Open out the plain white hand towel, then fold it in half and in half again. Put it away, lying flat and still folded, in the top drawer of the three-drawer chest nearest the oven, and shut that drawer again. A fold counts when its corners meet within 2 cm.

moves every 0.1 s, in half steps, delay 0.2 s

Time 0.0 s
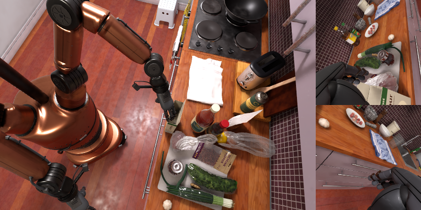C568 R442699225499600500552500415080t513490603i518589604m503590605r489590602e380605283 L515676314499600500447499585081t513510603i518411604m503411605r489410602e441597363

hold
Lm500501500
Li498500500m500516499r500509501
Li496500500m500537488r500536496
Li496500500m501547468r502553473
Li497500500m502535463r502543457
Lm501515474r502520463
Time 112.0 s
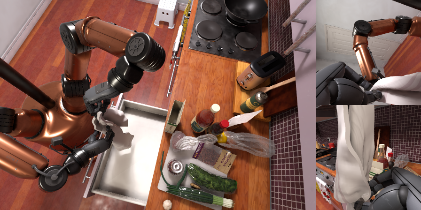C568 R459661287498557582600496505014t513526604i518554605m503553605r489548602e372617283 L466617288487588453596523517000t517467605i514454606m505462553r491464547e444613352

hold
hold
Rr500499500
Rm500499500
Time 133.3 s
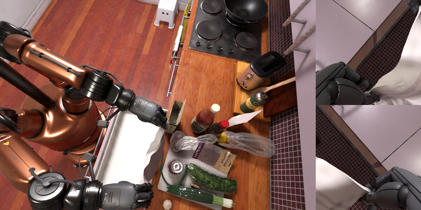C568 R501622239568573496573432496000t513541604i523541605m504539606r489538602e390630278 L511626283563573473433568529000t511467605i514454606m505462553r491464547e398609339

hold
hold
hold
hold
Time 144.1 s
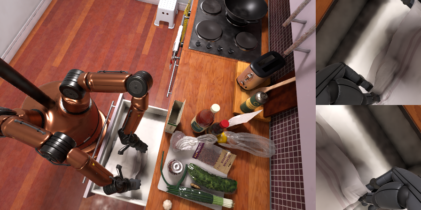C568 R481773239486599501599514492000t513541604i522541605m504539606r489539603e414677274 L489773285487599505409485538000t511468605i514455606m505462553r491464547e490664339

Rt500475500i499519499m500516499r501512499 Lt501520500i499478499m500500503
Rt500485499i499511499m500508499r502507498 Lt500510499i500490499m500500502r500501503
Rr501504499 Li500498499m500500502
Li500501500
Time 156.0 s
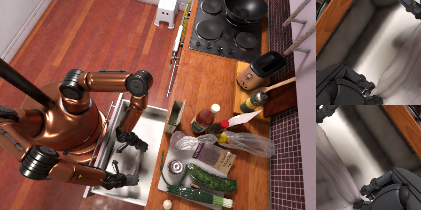C568 R480769244501600500600499492004t514526605i520542606m503543606r489539602e406667260 L491769285500600500408500538003t513474605i518459605m503459606r490461602e490664340

R506452499 L508452500
R509454498 L508452500
R509460498 L506460499
R504470499 L506470501
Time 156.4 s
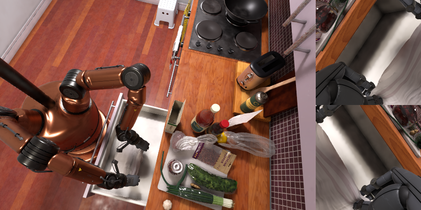C568 R482759244501600500600499492004t514526605i520542606m503543606r489539602e407660268 L493759285500600500408500538003t513474605i518459605m503459606r490461602e487654342

R502484499 L504482501
R500494500
hold
hold
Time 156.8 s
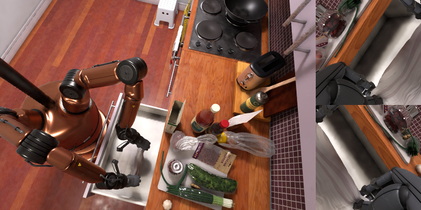C568 R483753244501600500600499492004t514526605i520542606m503543606r489539602e408657272 L494753285500600500408500538003t513474605i518459605m503459606r490461602e483647344

hold
R507480497 L504482499
R513460497499498498500 L510460500499500498500
R517442498 L516440500499500496500
R519432496499500496500 L518432500499500496500
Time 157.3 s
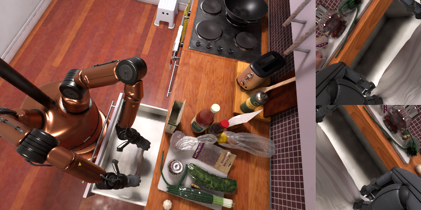C568 R484751244500600500600500492004t514526605i520542606m503543606r489539602e408656273 L495751285499600500408499538003t513474605i518459605m503459606r490461602e483646344

R522426495 L519426498497500495500
R522426495499500494500 L519426498497500495500
R521428497500500492500 L520428501497500493500
R517432496500500490500 L519430498496500489500
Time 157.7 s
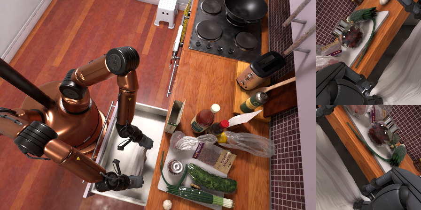C568 R488739243503600499600497493004t514526605i520542606m503543606r489539602e408652278 L498739285502600499408503538003t513474605i518459605m503459606r490461602e474634348

R517432496499500487500e481474494 L517432498497500487500
R516432493497500485500e479474491 L515432497495500487500
R516432493500500484500 L515432497493500486500
R517434496500500484500 L517436498493500486500
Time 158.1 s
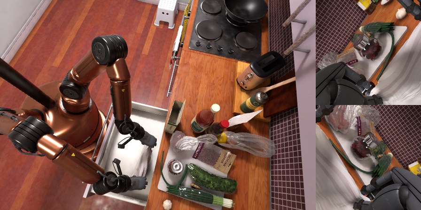C568 R493722242511599499599489493004t514526605i520542606m503543606r489539602e405647279 L503722284510599496408511538003t513474605i518458605m503458606r490461602e464625351

R520446494499500485500 L521446497495500487500
R524462493498500489500t501525491 L524462495496500489500
R522482493500500492500 L524482495497500493500
R519498496 L519498496
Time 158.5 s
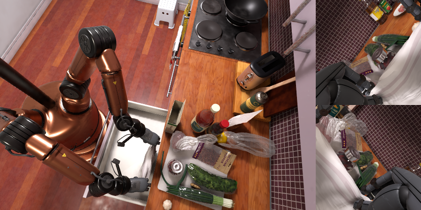C568 R497708241522597498597478493004t514526605i520543606m503543607r489539602e402643278 L508708283520598492410522537003t513473605i518458605m503458606r490461602e456619353

L511502498
R502500499 L504500501500500498500
hold
hold
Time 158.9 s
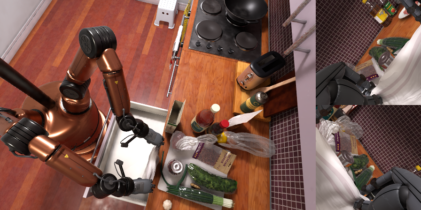C568 R502707240526597498596474493004t514527605i520543606m503543607r489539602e403645278 L512706282523597491410525537003t513473605i518458605m503458606r490461602e457620353

hold
hold
hold
hold
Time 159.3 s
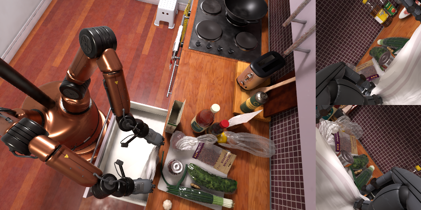C568 R502707240526597498596474493004t514527605i520543606m503543607r489539602e403645278 L512706282524597491411525537003t513473605i518458605m503458606r490461602e457620353

hold
hold
hold
hold
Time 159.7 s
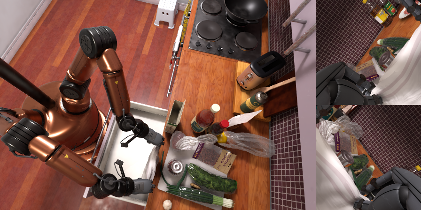C568 R502707240526597498596474493004t514527605i520543606m503543607r489539602e403645278 L512706282524597491411525537003t513473605i518458605m503458606r490461602e457620353

hold
hold
hold
hold
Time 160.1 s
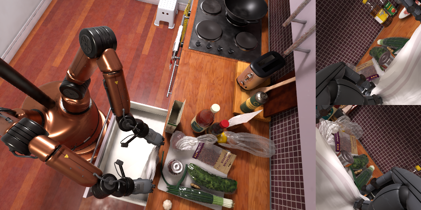C568 R502707240526597498596474493004t514527605i520543606m503543607r489539602e403645278 L512706282524597491411525537003t513473605i518458605m503458606r490461602e457620353

hold
hold
hold
hold
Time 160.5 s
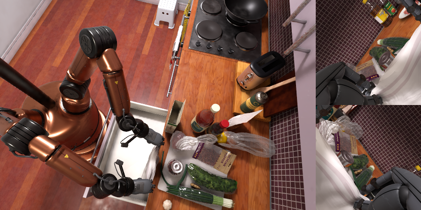C568 R502707240526597498596474493004t514527605i520543606m503543607r489539602e403645278 L512706282524597491411525537003t513473605i518458605m503458606r490461602e457620353

hold
hold
hold
hold
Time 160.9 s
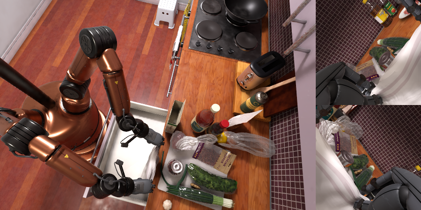C568 R502707240526597498596474493004t514527605i520543606m503543607r489539602e403645278 L512706282524597491411525537003t513473605i518458605m503458606r490461602e457620353

hold
hold
hold
hold
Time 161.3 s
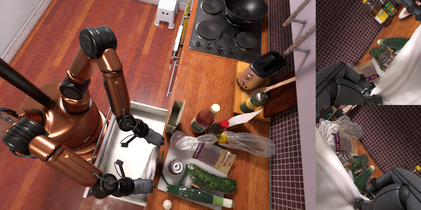C568 R502707240526597498596474493004t514527605i520543606m503543607r489539602e403645278 L512706282524597491411525537003t513473605i518458605m503458606r490461602e457620353

R500506500 L496506501
R502514499500500502500 L494514501500500502500
R505524497 L493522503501500504500
R504526499499500504500 L493526504501500504500
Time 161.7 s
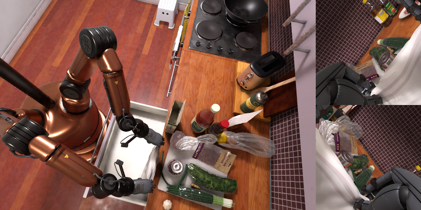C568 R502707240526597498596474493004t514527605i520543606m503543607r489539602e403645277 L511707282524597491411525537003t513473605i518458605m503458606r490461602e457620353

R494526501500500508500 L485526505503500507500
R483522504500500510500 L478524507504498509500
R468516507501500513500 L469518509506500512500
R455512510501500515500 L463512510505500513500
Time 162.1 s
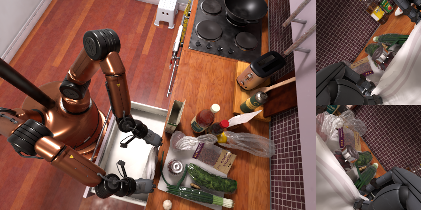C568 R502713240522598498597478493004t514527605i520543606m503543607r489539602e406648278 L509712283520598492410522537003t513473605i518458605m503458606r490461602e460622352

R450510511500500516500 L461510509507500514500
R448510511500500516500 L459510509507500514500
R448514511502500519500 L458514511507500516500
R448518513501500521500 L457518510508500520500
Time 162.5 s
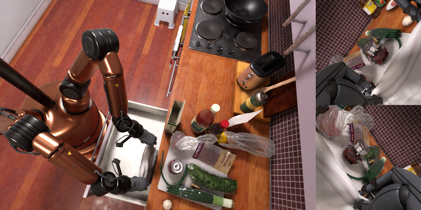C568 R493716242512599499599488493004t514526605i520543606m503543607r489539602e404644281 L502716284511599496408511538003t513473605i518458605m503458606r490461602e458621352

R448526513501500523500 L452526512509500523500
R448532513502500525500 L450532513509500523500
R448536511502500527500 L450536513511500525500
R450540511502500527500i496485493 L452540512511500525500
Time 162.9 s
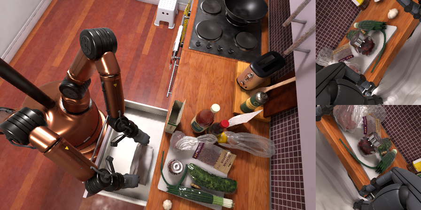C568 R482720245498600500600502493004t514526606i520542606m503543606r489538602e403641285 L492720287497600502407496538003t513474605i518459605m504459606r490461602e457620352

R453542510500500527500e509510512 L454542512509500523500
R455544510500500525500e510512509 L457544510509502523500
R457546509501500523500e514518509 L458546511510502521500e537528492
R461546508501500521500 L463546510508500520500e539532491
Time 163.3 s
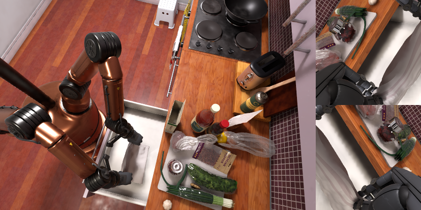C568 R471729247479598502597522492004t514526606i519542606m503543606r489538602e405642289 L481729289480598508410478537002t513474605i518459605m504459606r490461602e461623350

R461548508501498523500 L463548510508500520500e540534487
R461548508501500523500 L465546510508500518500
R466542506502500519500 L469542509509500516500
R474530504501500515500 L476532507507500514500
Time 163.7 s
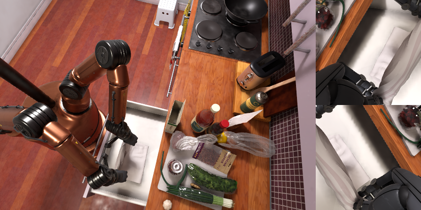C568 R462738250463593503593537493004t514526606i519542605m503542606r489538602e408646291 L472738291465593514414462536002t513474605i518459605m504460605r490461602e469629347

R485516501 L487518505
R494506499
hold
hold
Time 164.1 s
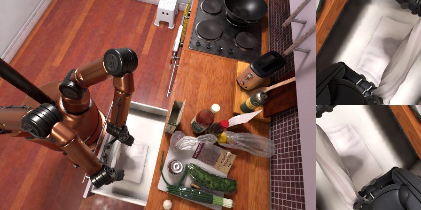C568 R456745251454589504588546493004t514526606i519542605m503542606r489538602e410650292 L466745293457588518418453534002t513474605i518459605m504460605r490461602e474635345

hold
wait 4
R509504496499500496500 L508504500499500496500
R522510493498500489500 L519510498496500489500
R533516489498500483500 L528516496493500484500
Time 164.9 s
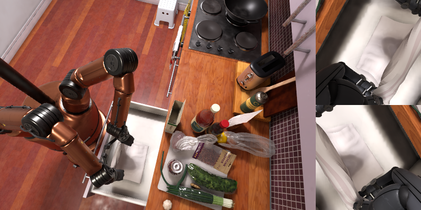C568 R456745251454589504588546493004t514526606i519542605m503542606r489538602e410650292 L466745293457588518418453534002t513474605i518459605m504460605r490461602e474635345

R540522489499500479500 L532522495492500480500
R542528489498500475500 L534528495491500477500
R540530489498500471500 L534532495489500475500
R538532488498500473500 L534534495489500475500
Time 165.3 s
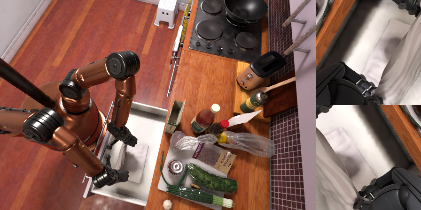C568 R463749250464593503593536493004t514526606i519542606m503543606r489538602e411652289 L472749292466593515414463535002t513474605i518459605m504460605r490461602e476637343

R538532488498500475500 L532534493489500475500
R535532490497500477500 L530532495491500477500
R531530489497500477500 L528532496492500480500
R531532491497500477500 L528532496492500482500
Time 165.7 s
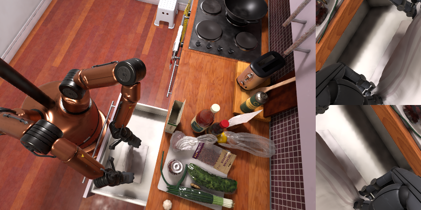C568 R473757247484599502598516493003t514527605i519543606m503543607r489539602e410656279 L480757290485599507409484538002t513473605i518459605m504459606r490461602e482646341

R529532490499500479500 L526532496490500481500
R521530490498502483500 L519532496493500484500
R512526493499502487500 L513532499494500488500
R503524495500500492500 L504528501496500491500
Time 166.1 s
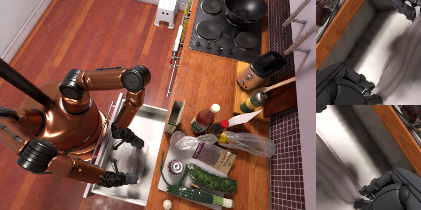C568 R480765246499600500600501493003t514527605i519543606m503544607r489539602e406662265 L486764289499600501408498538002t513473605i518458605m504459606r490461602e488656340

R501522496 L500526502
R499518496499500496500 L498522501499500496500
R499514496 L499518504
R499506494499502498500
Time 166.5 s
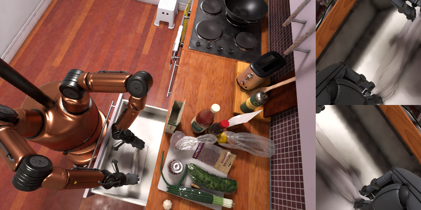C568 R481770246504600500600496493003t514527605i519543606m503544607r489539602e400671251 L487770288503600499408504538002t513473605i518458605m504459606r490461602e491665339

hold
hold
R499500496
hold
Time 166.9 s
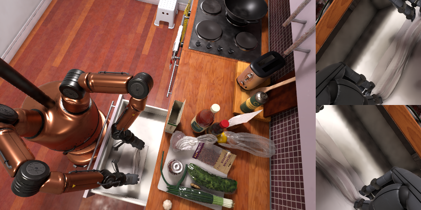C568 R481772246505600500600495492003t514527605i519543606m503544607r489539602e397676247 L487772288505600498408505538002t513473605i518458605m504459606r490461602e491668338

Rt501523491
Rt500514495i498493497m500499497r499507501 Lt501486495i499506497m500499498r499493501
Rt499496499i499511501m500514499r499518502 Lt500504499i500487501m500488500r499482501
Rt499484500i499523500m500525500r498528501 Lt500516500i500476500m500475500r499474501
Rt499481500i499522499m501520499r500519500 Lt499520500i499479499m500477499r500478499
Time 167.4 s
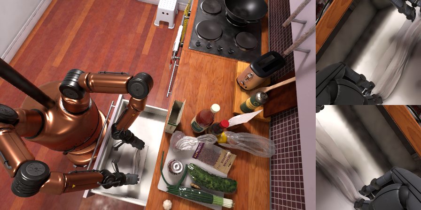C568 R481772246505600500600495492004t514528605i519544606m503545607r489540602e396676246 L487772288505600498408505538002t513472605i518457606m503458606r489460603e491668338

Rt499482499i499518498m500512499r502509498 Lt499519500i499482498m500484499r501487499
Rt500492499i500507499r502506498 Li500493499r501494499
Rt500498500r501505499 Lt500502500m500498500
Rt500501500i500499500 Lt500498500
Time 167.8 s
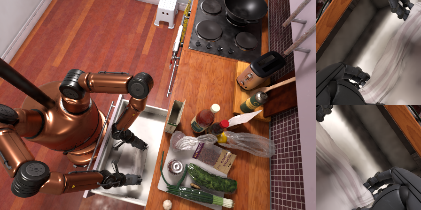C568 R481772245505600499600495492043t512511605i518567606m503568606r489564603e396676246 L487772289505600499408505538043t513489605i517433605m503433605r489434603e491668339

hold
Rt500501500 Lt500498500
Li500501500
hold
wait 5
